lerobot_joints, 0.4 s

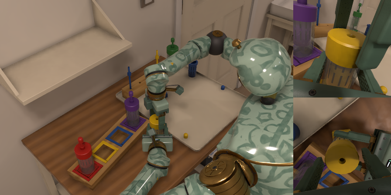R joints 108 11 -94 93 -117 105 169, 469 8 136, 0 0 -100, -86 50 0, 72. L joints 66 44 -94 121 -31 -33 -74, 475 0 84, 60 -79 -14, -80 -60 0, 54. Torso joints 264. Base. Camera -66 707 1017, 48 -58 -66, -79 -61 -4
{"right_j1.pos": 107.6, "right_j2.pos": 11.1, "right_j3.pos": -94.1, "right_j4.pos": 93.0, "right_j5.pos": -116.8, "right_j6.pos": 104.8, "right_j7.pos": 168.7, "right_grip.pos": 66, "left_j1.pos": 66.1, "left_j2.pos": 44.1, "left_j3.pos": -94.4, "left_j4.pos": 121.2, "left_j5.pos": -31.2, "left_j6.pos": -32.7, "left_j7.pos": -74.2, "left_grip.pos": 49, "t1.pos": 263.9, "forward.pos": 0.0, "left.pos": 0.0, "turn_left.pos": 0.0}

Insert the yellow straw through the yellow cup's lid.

{"right_j1.pos": 112.4, "right_j2.pos": 18.4, "right_j3.pos": -92.6, "right_j4.pos": 95.0, "right_j5.pos": -116.3, "right_j6.pos": 107.2, "right_j7.pos": 168.4, "right_grip.pos": 66, "left_j1.pos": 65.9, "left_j2.pos": 44.1, "left_j3.pos": -94.4, "left_j4.pos": 121.1, "left_j5.pos": -31.4, "left_j6.pos": -32.6, "left_j7.pos": -74.1, "left_grip.pos": 40, "t1.pos": 263.9, "forward.pos": 0.1, "left.pos": 0.0, "turn_left.pos": 0.0}
